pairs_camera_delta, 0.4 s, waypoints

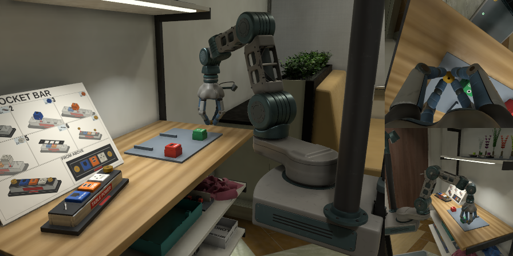R 77 -32 1343, 2 96 27, -67 21 -72, 21, tips 0 -21 156, 20 0 157, 0 20 157, -20 0 157. Base. Camera 392, -2 -96 -26

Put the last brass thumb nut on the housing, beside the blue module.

position x=+0 y=-13 z=-4 rotation rx=-0.2 ry=+0.0 rz=-0.1 grip=-16 thumb thumb_x=+0 thumb_y=+12 thumb_z=-6 index index_x=-21 index_y=+0 index_z=-12 middle middle_x=+0 middle_y=-20 middle_z=-11 ring ring_x=+21 ring_y=+0 ring_z=-12 | base forward=+0 left=+0 turn_left=+0.0
